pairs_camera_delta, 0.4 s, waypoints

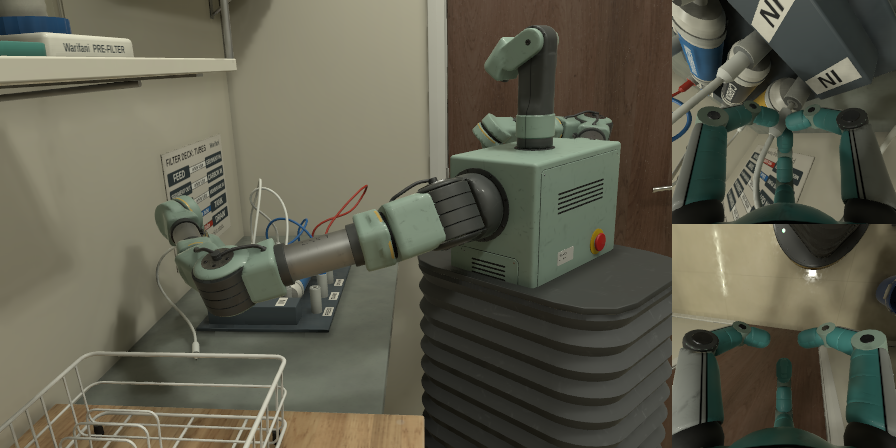R 451 -3 1444, 25 96 11, -77 13 62, 33, tips 0 -24 133, 21 13 133, -21 12 132. L -261 125 1311, 22 58 79, -34 80 -49, 11, tips 0 11 130, 14 -6 132, -13 -6 132. Base. Camera 552, -6 -96 -27

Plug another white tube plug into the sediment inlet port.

R: position x=+1 y=+0 z=+0 rotation rx=+0.2 ry=-0.2 rz=+0.3 grip=+1 thumb thumb_x=+0 thumb_y=+0 thumb_z=+0 index index_x=+1 index_y=+0 index_z=-1 middle middle_x=-1 middle_y=+0 middle_z=+0 | L: position x=+1 y=+6 z=+2 grip=-10 thumb thumb_x=+0 thumb_y=-1 thumb_z=+0 index index_x=-17 index_y=+6 index_z=-13 middle middle_x=+17 middle_y=+2 middle_z=-13 | base forward=+0 left=+0 turn_left=-0.1
